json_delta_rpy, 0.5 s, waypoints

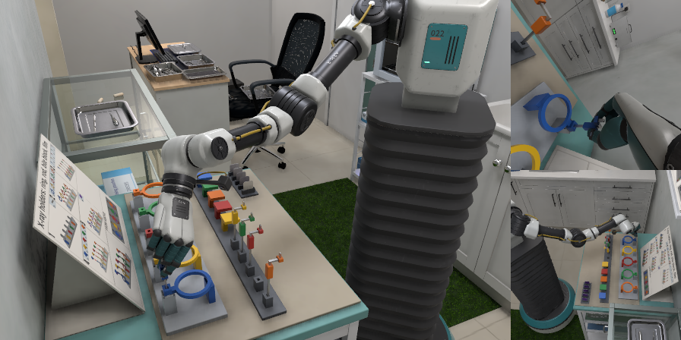R 674 -463 134, 34 -36 -87, 77 63 3, 1, tips 15 36 124, 16 59 125, 7 45 62, -10 42 56, -22 42 51. Base. Camera 1221 -101 686, -84 -27 -48, -30 95 -1

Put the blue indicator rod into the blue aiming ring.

{"arm": {"position": {"x": -0.2, "y": -1.1, "z": -12.6}, "rotation": {"roll": -0.1, "pitch": 0.1, "yaw": -0.4}, "grip": 0.00, "thumb": {"thumb_x": 1.7, "thumb_y": 11.9, "thumb_z": -3.9}, "index": {"index_x": 1.8, "index_y": -11.4, "index_z": -3.8}, "middle": {"middle_x": 0.0, "middle_y": 0.0, "middle_z": -0.1}, "ring": {"ring_x": -0.1, "ring_y": 0.2, "ring_z": -0.1}, "little": {"little_x": 0.9, "little_y": -0.9, "little_z": 0.6}}}
